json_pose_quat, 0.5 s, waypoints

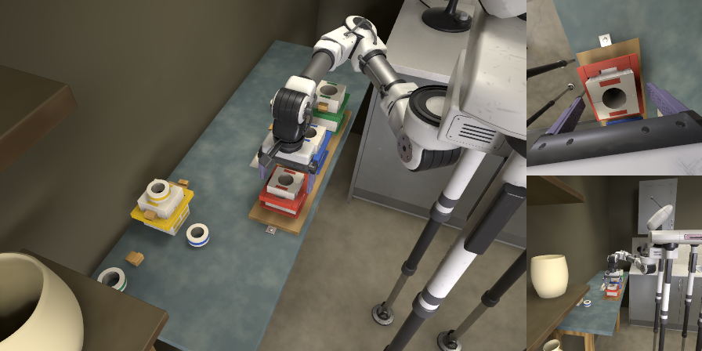R 522 97 91, -1 2 -100, 100 1 -1, 110. Base. Camera 312 718 830, 27 -61 -74, -92 -40 0
{"arm": {"position": [0.522, 0.097, 0.091], "rotation": [0.009, -0.705, -0.709, -0.005], "gripper": 0.110}, "base": [0.000, 0.000, 0.000]}

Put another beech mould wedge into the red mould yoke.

{"arm": {"position": [0.522, 0.097, 0.117], "rotation": [0.008, -0.705, -0.710, -0.004]}}
